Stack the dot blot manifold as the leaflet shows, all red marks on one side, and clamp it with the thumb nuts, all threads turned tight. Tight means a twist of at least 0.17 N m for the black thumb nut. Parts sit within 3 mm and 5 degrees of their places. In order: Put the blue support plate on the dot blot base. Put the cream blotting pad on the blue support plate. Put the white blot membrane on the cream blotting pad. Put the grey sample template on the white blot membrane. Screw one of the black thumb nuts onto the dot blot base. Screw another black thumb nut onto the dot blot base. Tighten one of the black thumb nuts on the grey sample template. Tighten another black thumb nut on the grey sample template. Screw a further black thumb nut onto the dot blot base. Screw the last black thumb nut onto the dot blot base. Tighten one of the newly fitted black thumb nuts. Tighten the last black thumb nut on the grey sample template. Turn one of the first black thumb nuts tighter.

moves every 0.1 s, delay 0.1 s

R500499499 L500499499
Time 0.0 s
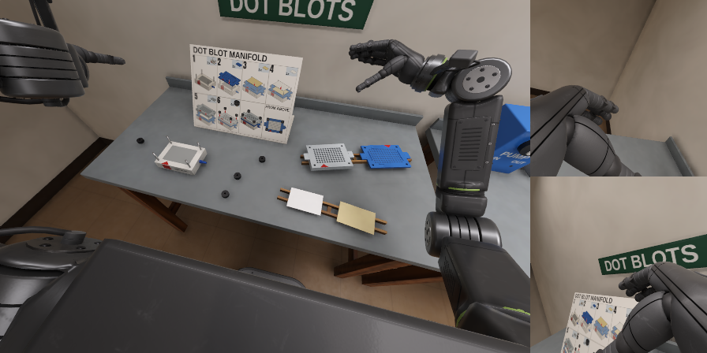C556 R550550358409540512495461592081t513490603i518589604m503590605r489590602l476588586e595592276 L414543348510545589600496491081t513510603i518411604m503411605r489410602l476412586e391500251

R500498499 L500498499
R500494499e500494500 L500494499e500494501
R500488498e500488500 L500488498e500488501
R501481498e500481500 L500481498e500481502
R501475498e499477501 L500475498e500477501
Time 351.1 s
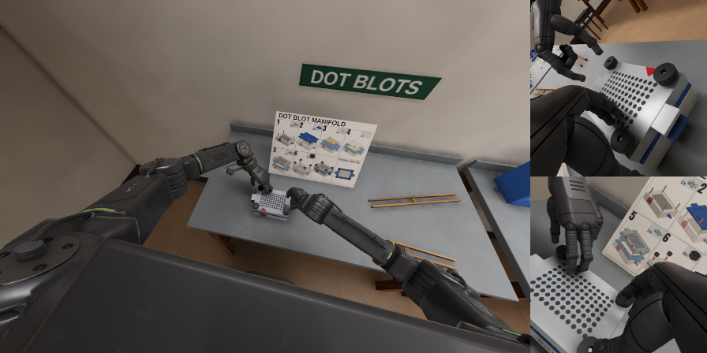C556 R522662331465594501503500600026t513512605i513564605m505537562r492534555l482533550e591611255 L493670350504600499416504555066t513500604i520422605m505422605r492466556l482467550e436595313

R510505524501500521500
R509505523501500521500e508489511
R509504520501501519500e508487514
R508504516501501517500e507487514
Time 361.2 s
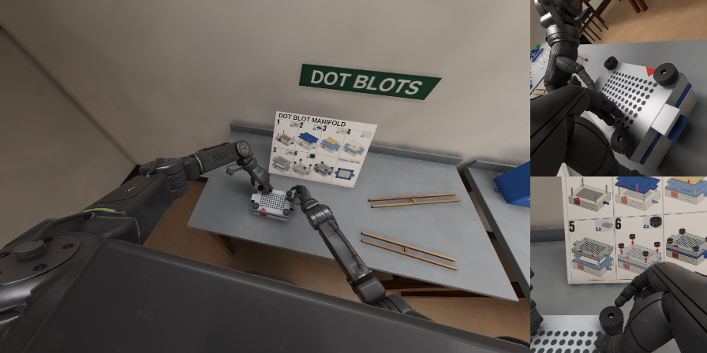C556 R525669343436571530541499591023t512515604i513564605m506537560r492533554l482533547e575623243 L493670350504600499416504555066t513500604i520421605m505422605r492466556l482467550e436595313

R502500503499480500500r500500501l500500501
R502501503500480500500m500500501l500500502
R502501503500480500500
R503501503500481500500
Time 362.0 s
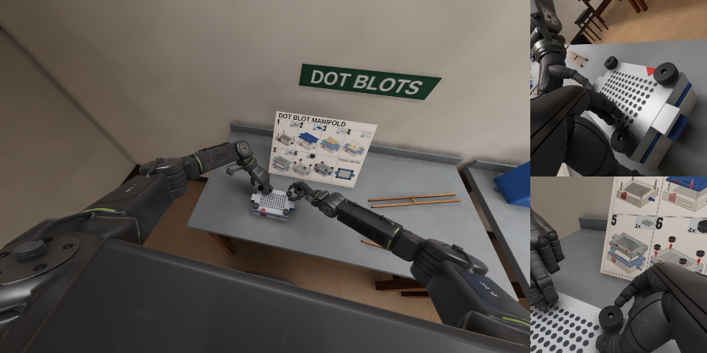C556 R526670343429571504505500600022t513515604i513563605m506537562r492534555l482532550e594604265 L493670350504600499416504555066t513500604i520421605m506422605r492466556l482467550e436595313

hold
R500500501t500503500i500498500
R499500501500499500500t500505500i500496500
Ri500496500
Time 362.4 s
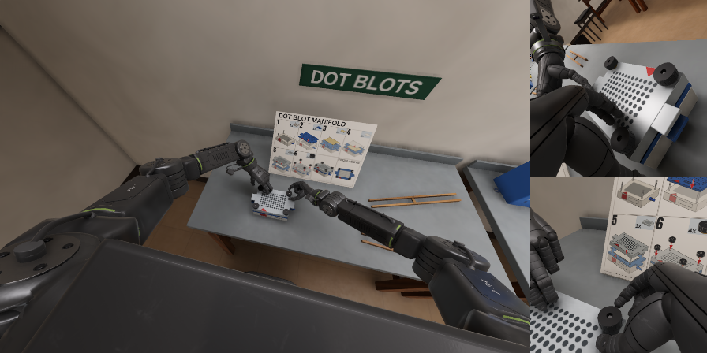C556 R525669343429571503504500600019t513517604i513562605m506537562r492534555l482532550e594603266 L493670350504600499416504555066t513500604i520421605m505422605r492466556l482467550e436595313

R499500501t500504500i500496500
Rt500504500i500496500
R499500501500501501500t500504500i500496500
R497500500500506501500t500504500i500496500
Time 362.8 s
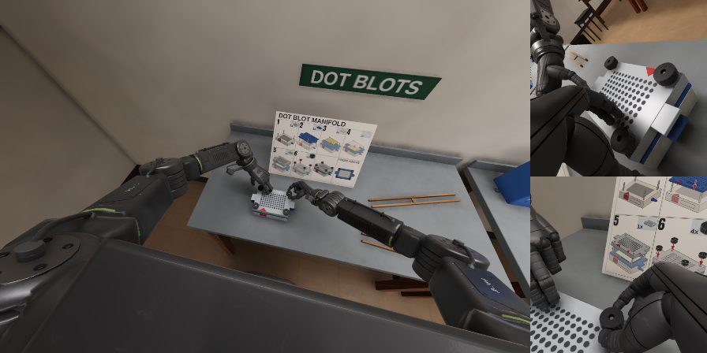C556 R525669343429571503504500600013t513522605i513557605m506537562r492534555l482532550e594603266 L493670350504600499416504555066t513500604i520421605m505422605r492466556l482467550e436595313

R498500499500513501500t500499500i500496500
R500501498500519500500i500498500
R504501498500522499500t502512497i502489497m500500499l500500499 Lm498489503
R504502498500523499500t503525491i504477491m500500497r500500498l501500498
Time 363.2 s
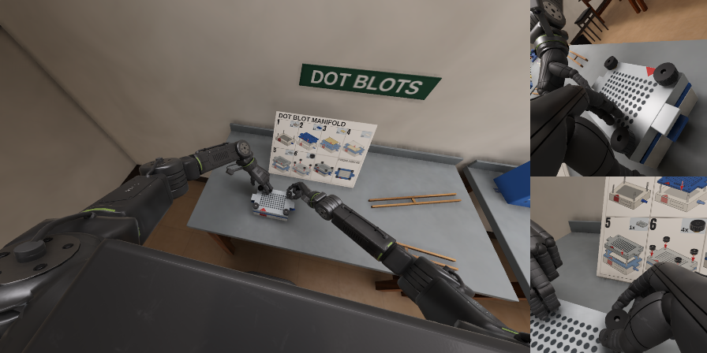C556 R524669343430570515521500598011t513523604i513555605m506537562r492534555l482532550e585616252 L493670350504600499416504555066t513500604i520421605m505422605r492466556l482467550e436595313

R504502498500523500500t504533485i506469484
R503502498500523500500t503531486m500500497r500500497l501500498
R504501498500522500500i506469484m500500497l501500498
R504501498500522499500i505470484r500500498 Lm499491503
